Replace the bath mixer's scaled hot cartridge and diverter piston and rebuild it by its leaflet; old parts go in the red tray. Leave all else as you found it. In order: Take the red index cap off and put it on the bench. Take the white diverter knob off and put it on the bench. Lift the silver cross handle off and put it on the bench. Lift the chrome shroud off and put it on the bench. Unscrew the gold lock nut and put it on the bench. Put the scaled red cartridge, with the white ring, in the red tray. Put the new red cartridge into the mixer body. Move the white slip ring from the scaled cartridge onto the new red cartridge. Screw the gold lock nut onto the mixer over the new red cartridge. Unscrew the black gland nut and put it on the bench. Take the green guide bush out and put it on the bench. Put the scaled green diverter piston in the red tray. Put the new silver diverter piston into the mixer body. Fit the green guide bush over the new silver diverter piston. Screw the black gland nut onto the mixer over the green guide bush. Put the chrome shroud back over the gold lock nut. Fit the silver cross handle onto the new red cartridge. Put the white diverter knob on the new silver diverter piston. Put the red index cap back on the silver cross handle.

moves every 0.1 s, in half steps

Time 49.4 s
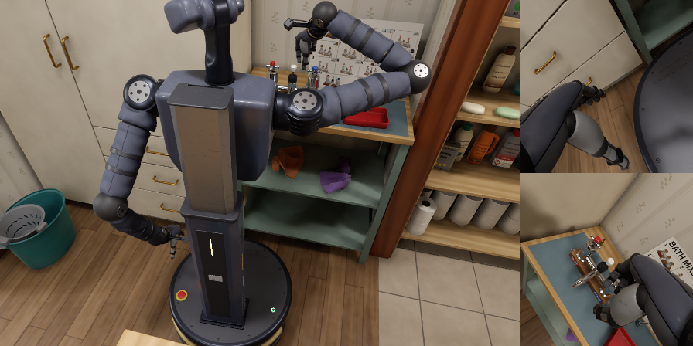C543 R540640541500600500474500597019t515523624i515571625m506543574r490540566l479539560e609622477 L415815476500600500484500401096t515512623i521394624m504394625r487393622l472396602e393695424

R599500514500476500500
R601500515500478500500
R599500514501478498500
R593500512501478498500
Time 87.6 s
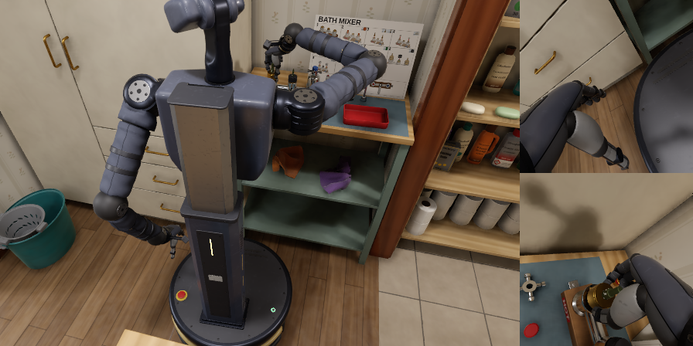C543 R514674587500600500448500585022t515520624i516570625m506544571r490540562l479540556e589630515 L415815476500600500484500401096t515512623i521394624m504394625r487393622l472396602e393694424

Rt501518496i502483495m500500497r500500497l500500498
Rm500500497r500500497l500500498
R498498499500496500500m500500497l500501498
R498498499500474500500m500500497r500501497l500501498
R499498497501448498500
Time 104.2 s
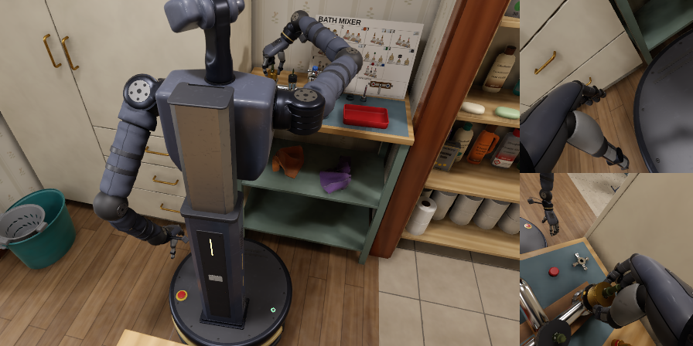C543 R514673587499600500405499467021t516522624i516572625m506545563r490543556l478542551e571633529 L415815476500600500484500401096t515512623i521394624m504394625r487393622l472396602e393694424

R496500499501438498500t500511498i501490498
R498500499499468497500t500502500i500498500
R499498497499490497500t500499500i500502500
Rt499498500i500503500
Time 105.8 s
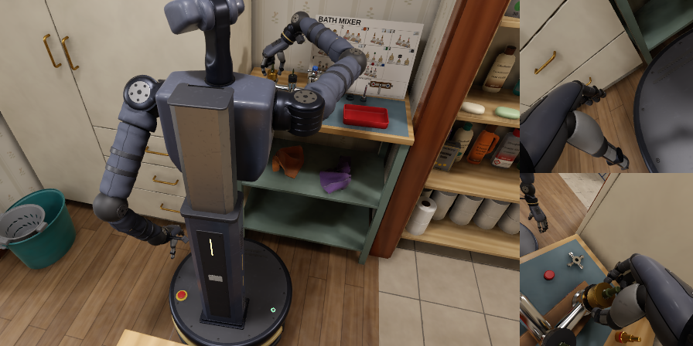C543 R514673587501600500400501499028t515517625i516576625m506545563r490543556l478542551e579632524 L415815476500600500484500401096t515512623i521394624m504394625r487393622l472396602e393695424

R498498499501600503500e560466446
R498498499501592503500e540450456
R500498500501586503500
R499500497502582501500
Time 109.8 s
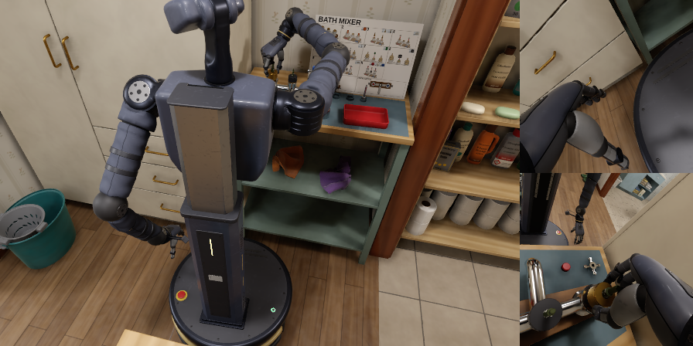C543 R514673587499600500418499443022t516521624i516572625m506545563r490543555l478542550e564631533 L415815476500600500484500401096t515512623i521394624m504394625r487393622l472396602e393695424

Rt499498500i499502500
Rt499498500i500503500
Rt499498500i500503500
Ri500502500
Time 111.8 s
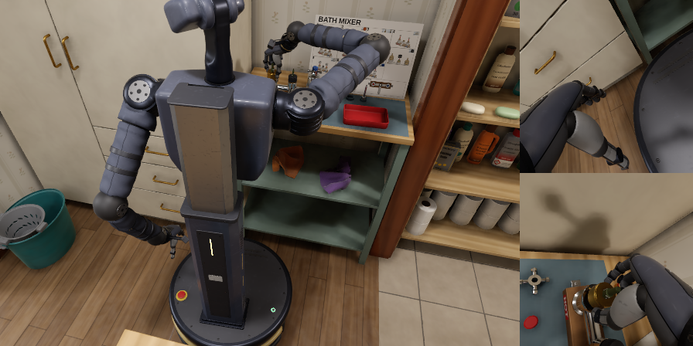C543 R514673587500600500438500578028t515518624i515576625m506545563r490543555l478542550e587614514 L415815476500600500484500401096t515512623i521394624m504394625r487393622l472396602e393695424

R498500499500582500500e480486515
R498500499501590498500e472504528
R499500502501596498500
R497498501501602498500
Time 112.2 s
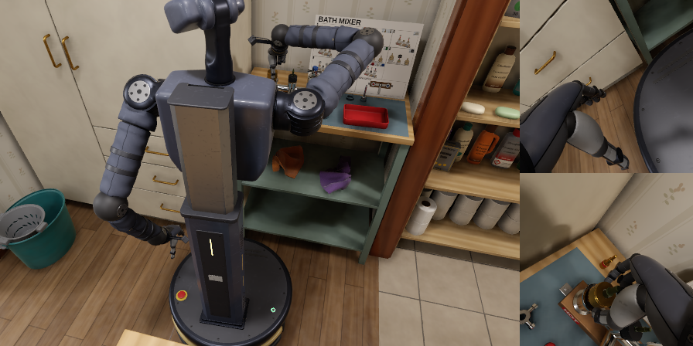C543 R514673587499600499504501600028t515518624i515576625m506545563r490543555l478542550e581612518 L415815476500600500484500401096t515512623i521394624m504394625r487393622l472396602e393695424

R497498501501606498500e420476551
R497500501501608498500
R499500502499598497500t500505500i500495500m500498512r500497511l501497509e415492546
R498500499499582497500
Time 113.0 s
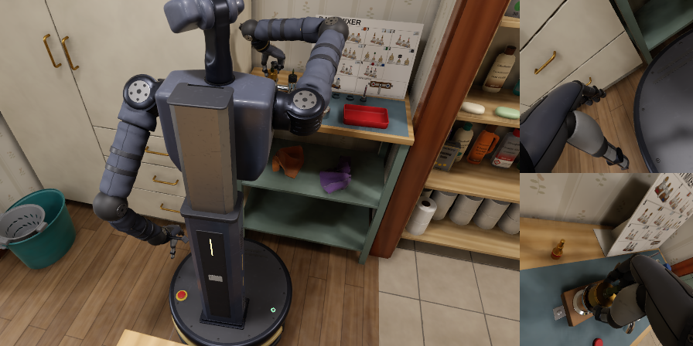C543 R514673587500600500587500549021t515522624i515573626m506544573r490540565l479539559e559610531 L415815476500600500484500401096t515512623i521394624m504394625r487393622l472396602e393695424

R500500500500486500500i501486497m500500497r500500497l501500497
R500498500500460500500m500500497r500500497l501500497
R500498500500432500500i501486497m500500497r500500497e551492473
R500500500500410500500t500511498i502487498m500500497r500500497l500500498
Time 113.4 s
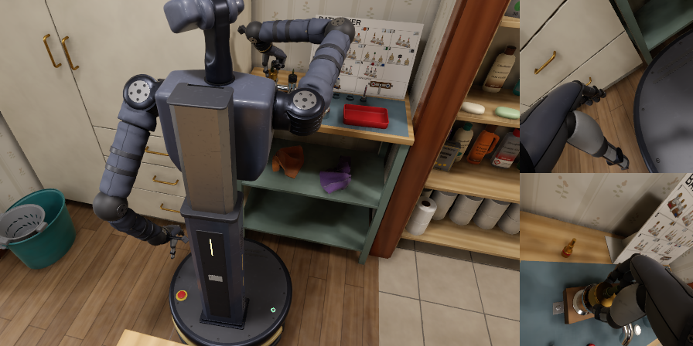C543 R514673587500600500570500571021t516522624i514572625m506544570r490540561l479539555e565609528 L415815476500600500484500401096t515512623i521394624m504394625r487393622l472396602e393695424

R500500500500398500500m500500497r500500497l500500498e581506453
R500500500500394500500t499512498m500500497l500500498
R498500499500398500500m500500497r500501497l500501498
R498500499500404500500t499514497i502486497m500500497e556522460
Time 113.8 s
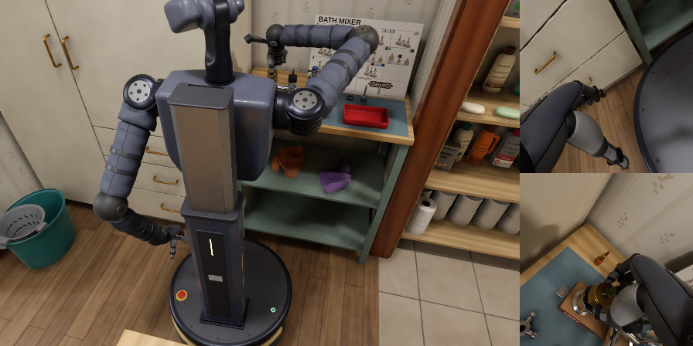C543 R514673587500600500502500600021t516522624i515572626m506544566r491540558l479540553e581613519 L415815476500600500484500401096t515512623i521394624m504394625r487393622l472396602e393695424

R500500500500410500500t500512497i502488497l500501499e540514467
R498500499502416501500m500501498r499501499l500501499
R498500499502420501500t500513497i502487497
R498500499500420500500t500512498i501488498r499501499l500501499
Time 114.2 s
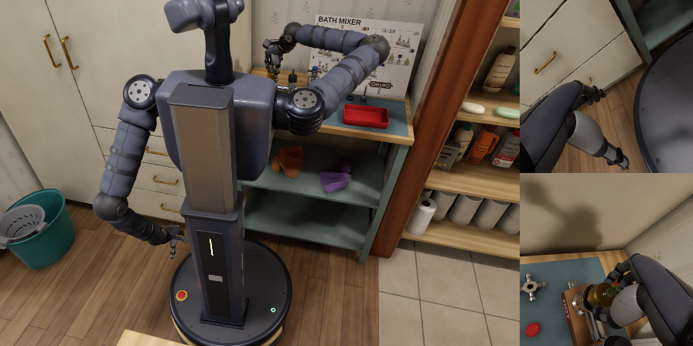C543 R514673587500600500443500582021t516522624i515572625m506545563r490542556l478541551e588618514 L415815476500600500484500401096t515512623i521394624m504394625r487393622l472396602e393695424

R500500500500416500500r500502499e499562516
R498500499500414500500
R500500500500408500500t500514497i502488497
R500500500500400500500
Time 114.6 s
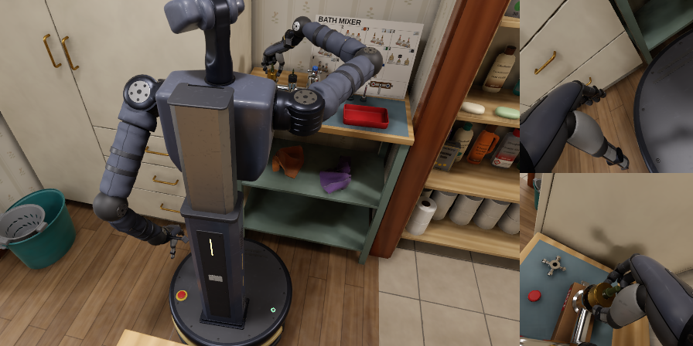C543 R514673587500600500409500540022t516522624i515572625m506545563r490543556l478542551e585629519 L415815476500600500484500401096t515512623i521394624m504394625r487393622l472396602e393695424

R498500499500396500500i502486497e430522559
R497500501500396500500t500516496i502484496
R498500499502406501500t500518496i502483496
R498500499501424498500t500516497i502485497e423494542
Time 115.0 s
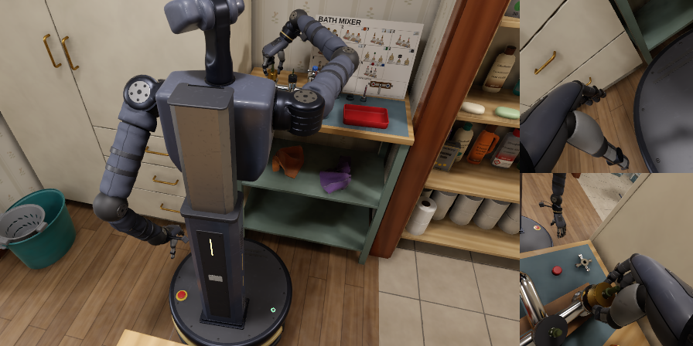C543 R514673587499600500408499460021t516522624i515571625m506545563r490543556l478542551e569633530 L415815476500600500484500401096t515512623i521394624m504394625r487393622l472396602e393695424

R498500499501454498500t500507499i501494499
R498500499501482498500t500499500i500501500
Rt499499500i499503500
Rt499498500i500504500
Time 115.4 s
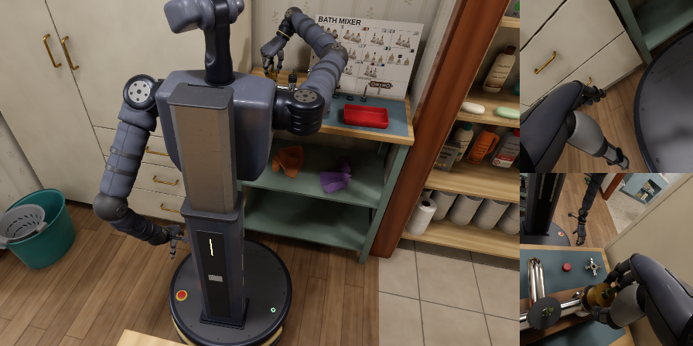C543 R514673587499600500419499442025t517519625i515573625m506545563r490543556l478542551e563632533 L415815476500600500484500401096t515512623i521394624m504394625r487393622l472396602e393695424

R500500500t499498500
hold
hold
hold
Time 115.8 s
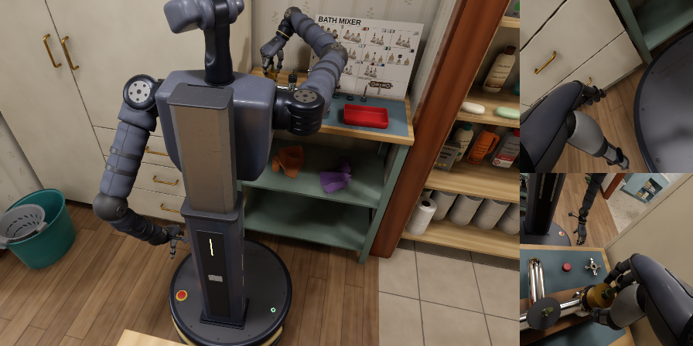C543 R514673587499600500419499442028t516517625i515576625m506545563r490543556l478542551e563632533 L415815476500600500484500401096t515512623i521394624m504394625r487393622l472396602e393695424

hold
R500500500500502500500
R500500500500522500500
R502500501500548500500
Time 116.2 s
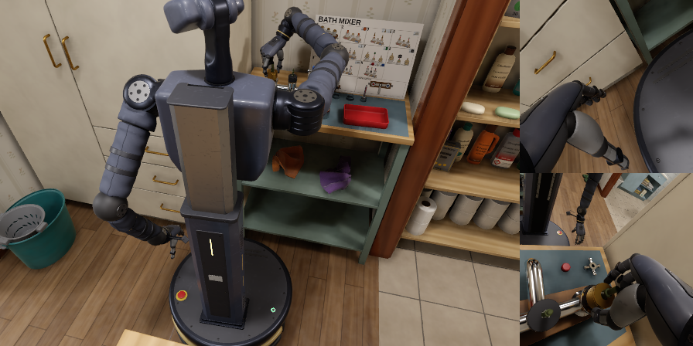C543 R514673587500600500415500447028t516517625i516576625m506545563r490543556l478542551e565633533 L415815476500600500484500401096t515512623i521394624m504394625r487393622l472396602e393695424

R503500499500574500500e575498458
R503498499500594500500
R501498498500602500500
R498500499502602501500e568472442
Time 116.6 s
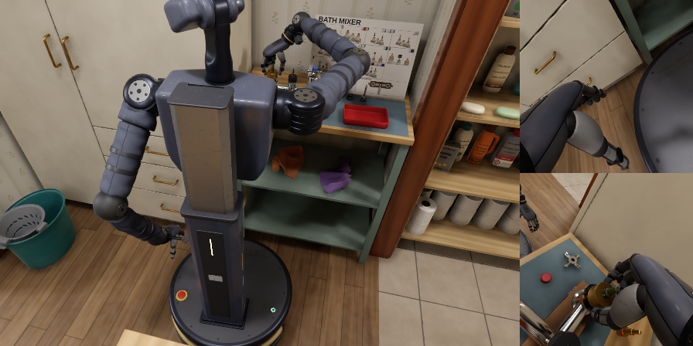C543 R515673587501600500400501508028t516517625i516576625m506545563r490543556l478542551e581632523 L415815476500600500484500401096t515512623i521394624m504394625r487393622l472396602e393694424

R498498499501596503500e551450449
R499498497501590503500
R498498499502584501500
R498500499502580501500
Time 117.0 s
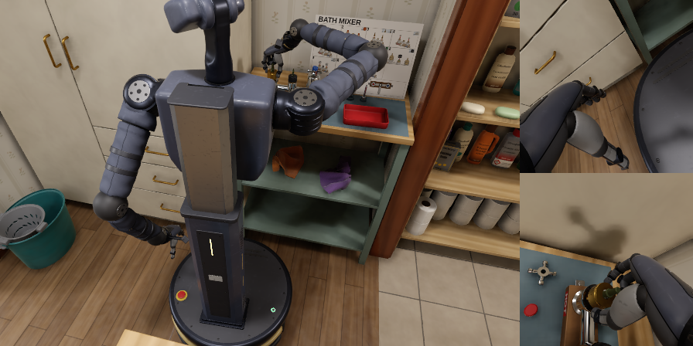C543 R514673587500600500428500569028t516517625i516576625m506545563r490543556l478542551e588621515 L415815476500600500484500401096t515512623i521394624m504394625r487393622l472396602e393695424

R498500499500580500500
R499500497500582500500e484478509
R498498499501590498500e473494525
R499500502501596498500
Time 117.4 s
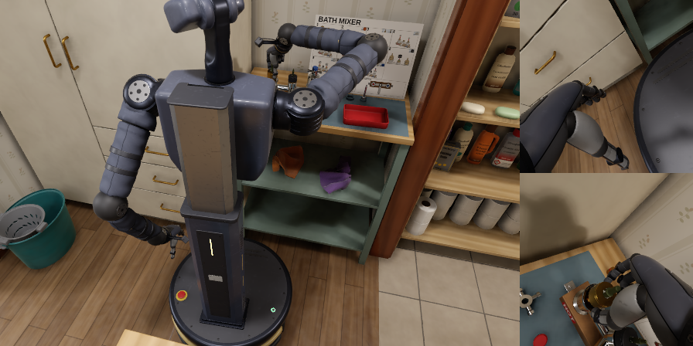C543 R514673586499600499481501598028t516517625i516576625m506545563r490543556l478542551e585616516 L415815476500600500484500401096t515512623i521394624m504394625r487393622l472396602e393695424

R499498502501602498500e439476545
R497498501501606498500
R497498501501608496500e411476553
R499500502499602497500t499506500i499496500m500499511r500497510l501497509e409476546
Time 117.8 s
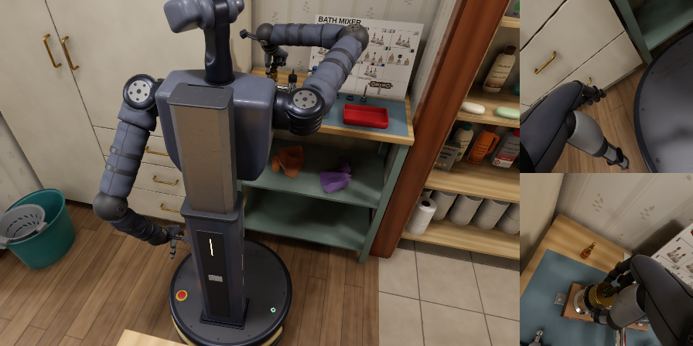C543 R514673587498600500554501584028t516517625i516576625m506545563r490543556l478542551e571612526 L415815476500600500484500401096t515512623i521394624m504394625r487393622l472396602e393695424

R499498502499586497500
R498498499499564497500t499506500i500495500
R500500500499534497500t500502500i500498500
R500500500499512497500t501508498i501490498m500500499r500500499l500501499
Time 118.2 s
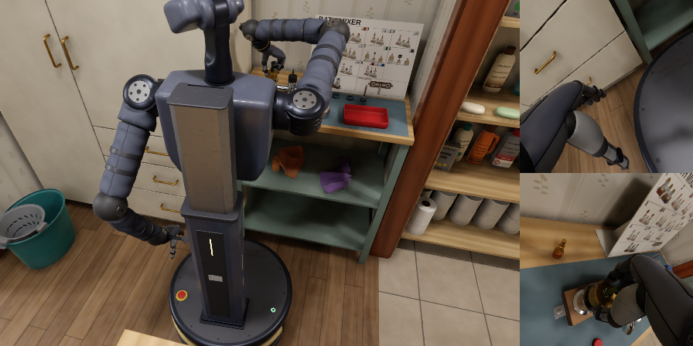C543 R514673587499600500587501550022t514522625i515574626m506544574r490540565l479539559e559611531 L415815476500600500484500401096t515512623i521394624m504394625r487393622l472396602e393695424

Rt502513497i501485497m500500497r500500497l501500497
Ri501486497l501500497
Rt502513497m500500497r500500497
R500496500m500500497r500500497l500500497
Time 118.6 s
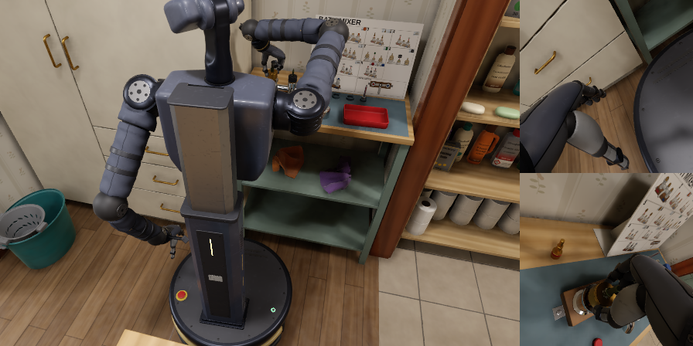C543 R514673587500600500587500549021t515522624i515573625m506544571r490540562l479539556e559611531 L415815476500600500484500401096t515512623i521394624m504394625r487393622l472396602e393695424

R500494500500492500500t502514497i502486497m500500497
R500494500500470500500t502515497i502484497m500500497r500500497l500501498
R500494500502444501500t502517496i503482496m500500497r500501497l500501498e544488477
R500496500502418501500t501519495i503481495m500500497
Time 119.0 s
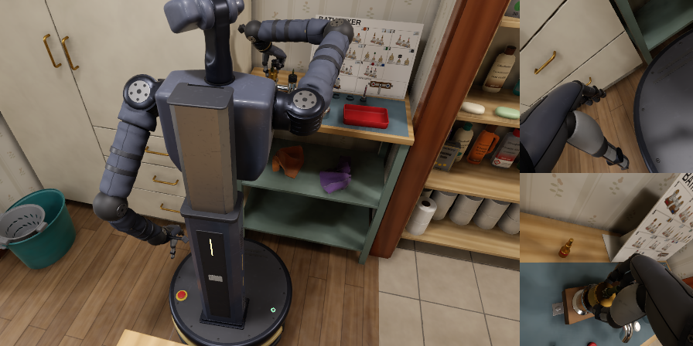C543 R514673587500600500574500567021t516522624i515572625m506544567r490540559l479540553e564610529 L415815476500600500484500401096t515512623i521394624m504394625r487393622l472396602e393695424

R500496500500402500500m500500497r500501498l500501498
R498496499500398500500m500500497e580512451
R498496499502398501500m500501498r499501499l500501499
R498496499502400501500
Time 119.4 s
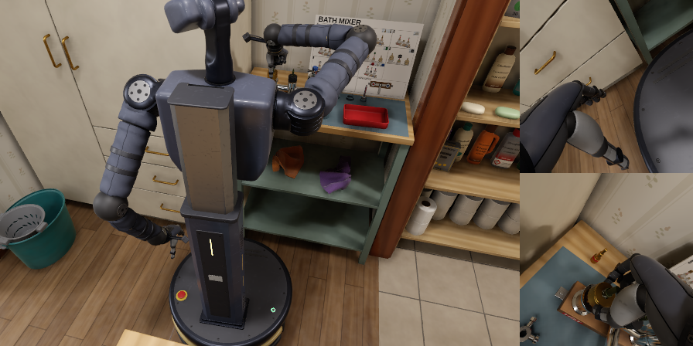C543 R514673587500600500510500599020t516522624i515572625m506544563r490541557l478541551e580613519 L415815476500600500484500401096t515512623i521394624m504394625r487393622l472396602e393695424

R498496499500404500500e547524465
R498496499500412500500r500502499l500501500
R498496499502418501500
R498496499501420503500
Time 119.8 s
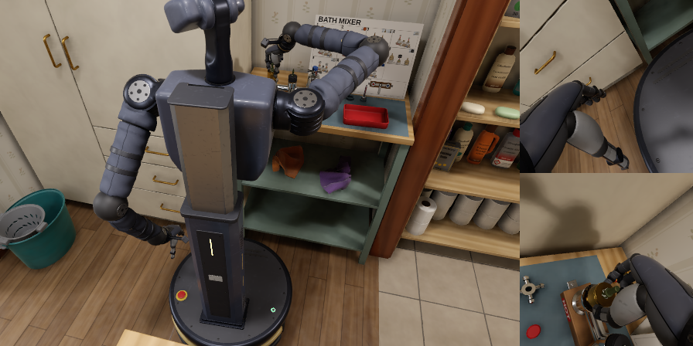C543 R514673587500600500453501588021t516522624i515572625m506545563r490543556l478542551e588619514 L415815476500600500484500401096t515512623i521394624m504394625r487393622l472396602e393695424

R497496501500420500500e500554513
R497496501500418500500e487572525
R498496499500412500500
R501502498500406500500
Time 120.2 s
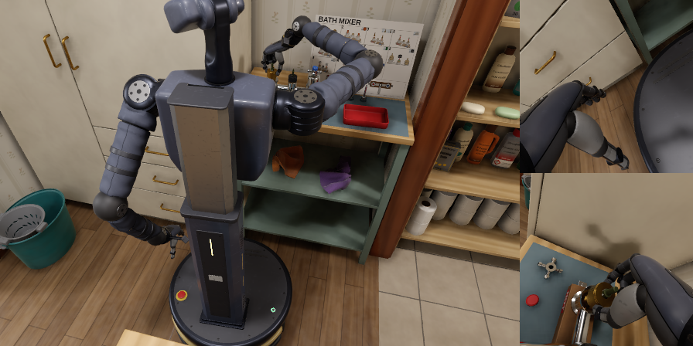C543 R514672587500600500408500539021t516522624i515572625m506545563r490543556l478542551e586631519 L415815476500600500484500401096t515512623i521394624m504394625r487393622l472396602e393695424

R500502500500412500500
R498502499500426500500
R499498497500452500500
R501496498
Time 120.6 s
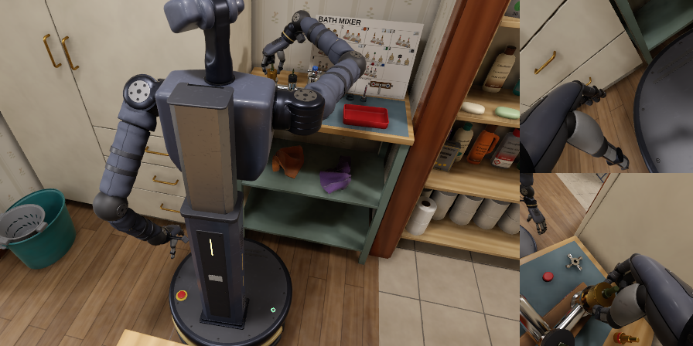C543 R514672587499600500401499487021t516522624i515572625m506545563r490543556l478542551e576635526 L415815476500600500484500401096t515512623i521394624m504394625r487393622l472396602e393695424

R503496499501496498500t501519496i502483496
Rt500513498i501489498
Rt500509499i501493499
hold
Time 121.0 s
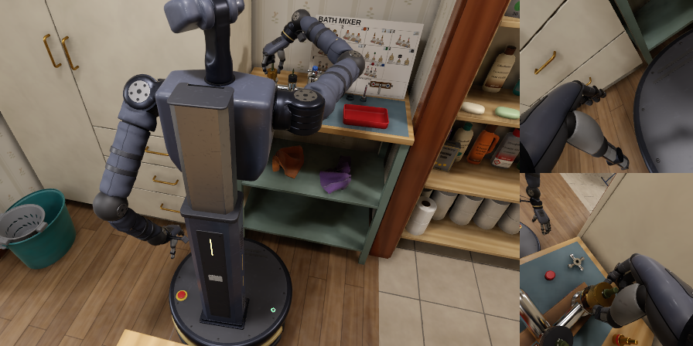C543 R514671587499600500401499485022t516522625i515572625m506545563r490543556l478542551e576635527 L415815476500600500484500401096t515512623i521394624m504394625r487393622l472396602e393695424

Rt500509498
R500492500
R500484500
R498468499
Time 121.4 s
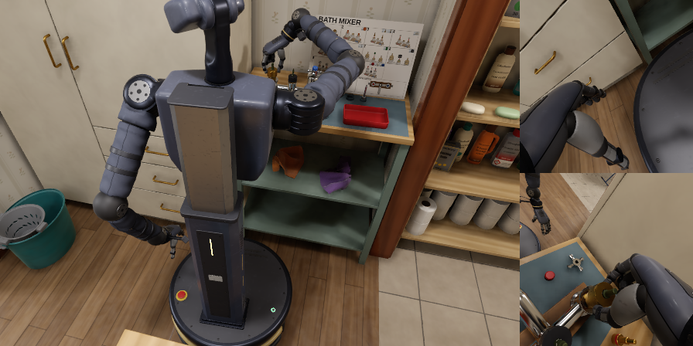C543 R514670587500600500401500485022t515522624i516573625m506545563r490543556l478542551e575634527 L415815476500600500484500401096t515512623i521394624m504394625r487393622l472396602e393695424

R498450499i501491498
R500428500t501511498i501489498
R503408499t501513497i501487497e489450503
R515408494500506500500t501515497i501485497e500448494
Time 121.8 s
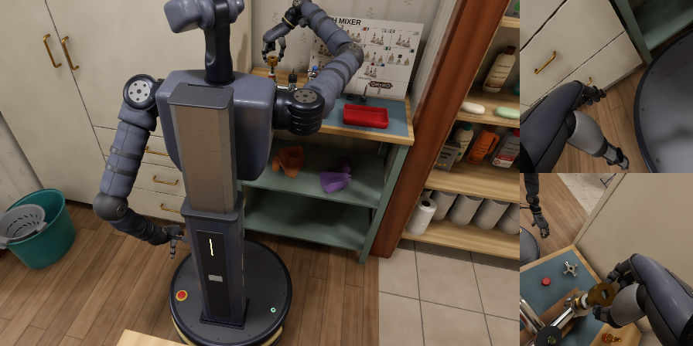C543 R514656587500600500401500485021t515522624i515572625m506545563r490543556l478542551e574627527 L415815476500600500484500401096t515512623i521394624m504394625r487393622l472396602e393695424

R530420491500512500500t502517496i502483496e514458484
R551450485500530500500t502519495i502481495
R569480483500552500500
R585504478500564500500
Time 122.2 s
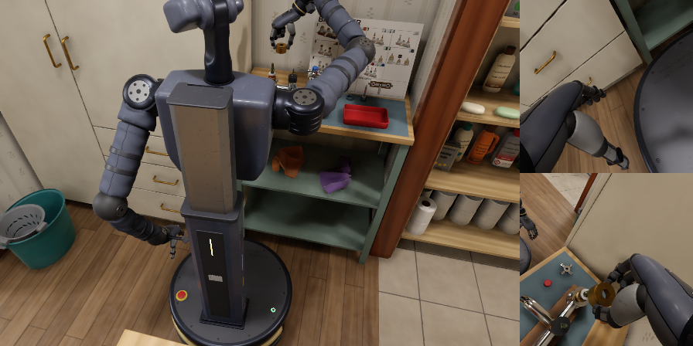C543 R524644585500600500400500508021t516523624i515572625m506545563r490543556l478542551e583622520 L415815476500600500484500401096t515512623i521394624m504394625r487393622l472396602e393695424

R595516475500566500500
R597522475499566502500e578508406
R597522475499568502500
R597522475500568500500
